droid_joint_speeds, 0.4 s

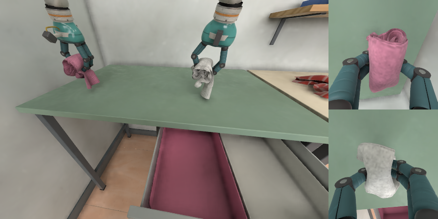R joints 95 38 -80 71 -99 69 -22, 627 -75 244, 29 8 -95, -20 -97 -14, 26, tips 0 -27 146, 12 16 146, -12 17 147. L joints 79 63 -63 66 -103 83 110, 607 415 243, 15 15 -98, 0 99 15, 19, tips 0 23 145, 12 -13 146, -12 -13 146. Torso joints 472. Base. Head 9 36. Camera 194 13 359, 80 12 -58, 15 -99 0

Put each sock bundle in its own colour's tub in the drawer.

[0.03, 0.04, 0.01, 0.08, 0.01, 0.04, 0.04, 0.82, 0.000, 0.000, 0.000, 0.000, 0.000, 0.000, 0.000, 0.000, 0.000, 0.02, 0.05, 0.01, 0.07, 0.02, 0.06, 0.03, 0.86, 0.000, 0.000, 0.000, 0.000, -0.002, -0.003, 0.000, 0.000, 0.000, 0.000, 0.000, 0.000, 0.000, 0.00, 0.00]
